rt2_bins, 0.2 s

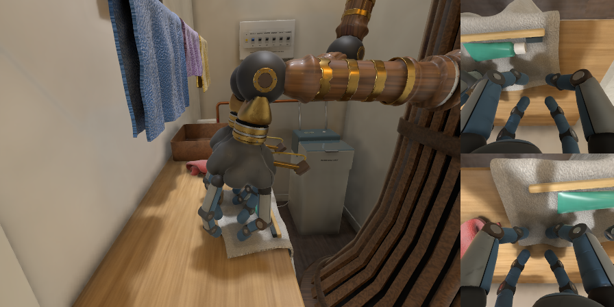R 561 98 885, 21 0 -98, 69 71 14, 51, tips 0 -35 179, 35 0 179, 0 35 179, -34 0 179. L 550 246 901, 21 0 -98, -69 71 -15, 51, tips 0 35 179, 35 0 179, 0 -36 179, -36 0 179. Base. Camera 534 632 1202, 3 -93 -36, -100 -2 -3

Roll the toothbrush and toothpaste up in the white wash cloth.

0 128 128 128 128 128 128 182 128 128 128 128 128 128 128 128 128 128 128 128 130 128 120 128 129 128 189 128 128 128 128 128 128 128 128 128 128 128 128 128 128 128
